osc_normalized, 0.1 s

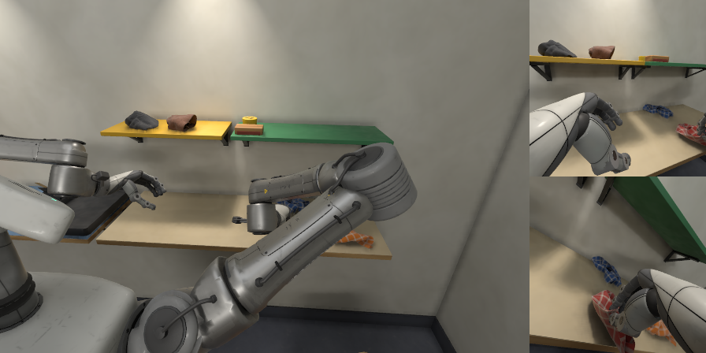R 563 -377 70, 32 -12 -94, 88 -33 34, 0, tips 17 43 133, 24 58 135, 6 61 135, -11 56 132. L 523 4 202, 17 -64 -75, -97 2 -24, 50, tips 13 -18 134, 25 -84 135, 7 -83 135, -11 -84 132. Base. Camera -193 -364 622, 91 4 -42, 5 -100 2

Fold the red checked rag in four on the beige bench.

[0.027, 0.003, 0.092, 0.005, 0.001, 0.022, 1.00, 0.000, 0.000, 0.000, 0.000, 0.000, 0.000, 0.000, 0.000, 0.000, 0.000, 0.000, 0.000, 0.000, 0.000, 0.000, 0.000, 0.000, 0.000, 0.05, 0.000, 0.000, 0.000, 0.000, 0.000, 0.000, 0.000, 0.000, 0.000, 0.000, 0.000, 0.000, 0.000, 0.000, 0.000]
